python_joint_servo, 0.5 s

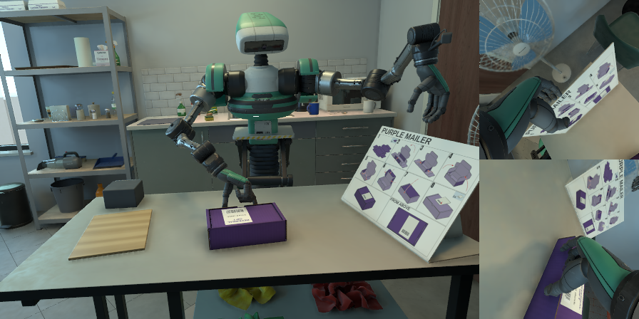R joints 48 28 -49 74 80 -59 -89, 573 -75 46, 43 9 -90, -21 98 0, 60, tips 15 -4 125, 15 97 125, 7 44 74, -10 41 66, -22 39 59. L joints 81 53 -42 65 55 -114 92, 557 457 330, 12 -48 -87, 1 -87 49, 49, tips 15 -15 124, 21 -79 126, 4 -79 125, -12 -79 121, -27 -82 109. Torso joints 285. Base. Camera 1497 8 456, -96 -8 -25, -7 100 -5
right.servo_j([0.836, 0.494, -0.848, 1.300, 1.396, -1.031, -1.554])
right.gripper.move(0.060)
right.move_thumb(0.015, -0.004, 0.125)
right.move_index(0.015, 0.097, 0.125)
right.move_middle(0.007, 0.044, 0.074)
right.move_ring(-0.010, 0.041, 0.066)
right.move_little(-0.022, 0.039, 0.059)
left.servo_j([1.415, 0.920, -0.725, 1.134, 0.959, -1.988, 1.603])
left.gripper.move(0.049)
left.move_thumb(0.015, -0.015, 0.124)
left.move_index(0.021, -0.079, 0.126)
left.move_middle(0.004, -0.079, 0.125)
left.move_ring(-0.012, -0.079, 0.121)
left.move_little(-0.027, -0.082, 0.109)
torso.move(0.285)
base.move(0.000, 0.000, 0.000)

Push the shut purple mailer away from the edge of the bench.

right.servo_j([0.904, 0.388, -0.855, 1.138, 1.346, -0.984, -1.530])
right.gripper.move(0.059)
right.move_thumb(0.014, -0.004, 0.124)
right.move_middle(0.007, 0.043, 0.074)
right.move_little(-0.021, 0.039, 0.059)
left.servo_j([1.497, 0.850, -0.767, 0.824, 0.855, -1.975, 1.588])
left.move_thumb(0.015, -0.016, 0.124)
left.move_middle(0.004, -0.078, 0.125)
